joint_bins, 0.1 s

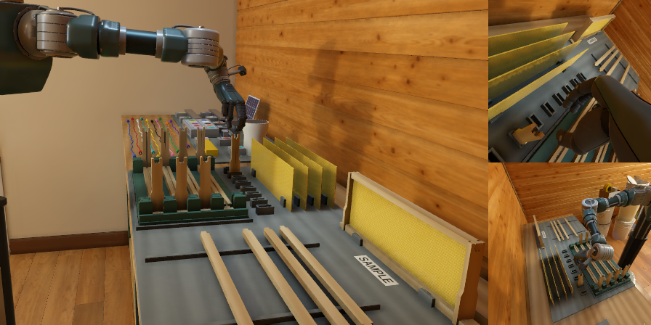R joints 85 52 -94 81 66 -112 143, 539 -389 1057, -1 0 -100, -45 -89 1, 34, tips 15 22 124, 24 71 125, 7 71 125, -10 40 66, -21 39 60. Torso joints 824. Base. Camera -746 -1116 1323, 85 46 -25, 48 -88 3

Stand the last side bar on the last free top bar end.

134 119 119 112 139 129 135 90 128 128 128 128 128 128 128 128 128 128 128 128 128 128 128 126 128 128 128
